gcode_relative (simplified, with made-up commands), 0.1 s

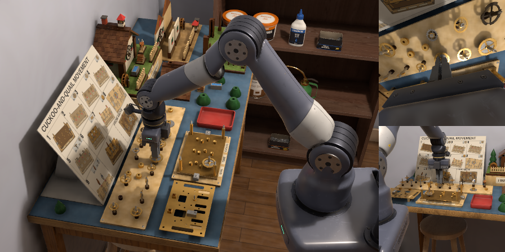R 519 -206 51, -1 0 -100, -24 -97 0, 5. Camera 461 956 1160, -3 -76 -65, -100 3 0

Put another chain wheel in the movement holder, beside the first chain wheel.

G91 G1 X0.0 Y0.0 Z6.0 A0.0 B0.0 C0.0 S0.0
